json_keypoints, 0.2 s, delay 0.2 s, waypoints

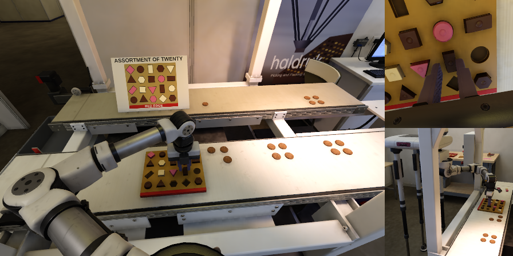R 649 -1 47, -1 0 -100, 4 -100 0, 21. Base. Head -4 42. Camera 253 -6 615, 74 -5 -67, -7 -100 0
{"arm": {"points": [649.5, -1.2, 167.0, 647.8, 19.3, 46.9, 649.3, -22.2, 47.0]}, "base": [0.0, 0.0, 0.000], "head": [-0.068, 0.739]}

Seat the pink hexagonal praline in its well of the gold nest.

{"arm": {"points": [662.5, 58.5, 177.2, 653.2, 84.0, 57.1, 670.0, 32.1, 57.2]}, "base": [0.5, -0.5, 0.000], "head": [-0.068, 0.741]}
